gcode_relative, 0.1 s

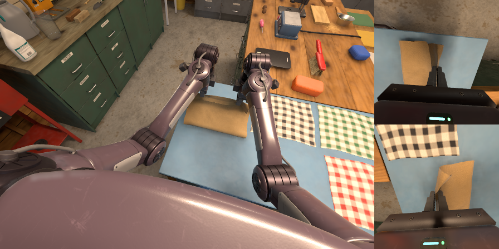R 607 -86 988, 9 0 -100, -100 0 -9, 8. L 609 79 987, 9 0 -100, 100 -2 9, 2. Base. Camera 123 18 1517, 50 14 -86, 27 -96 0

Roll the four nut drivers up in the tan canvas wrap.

T1 G91 G1 X4.5 Y-0.9 Z-7.1 A0.3 B0.9 C0.5 S4.1
T2 G91 G1 X3.4 Y0.4 Z-7.4 A0.1 B0.7 C-0.5 S0.0
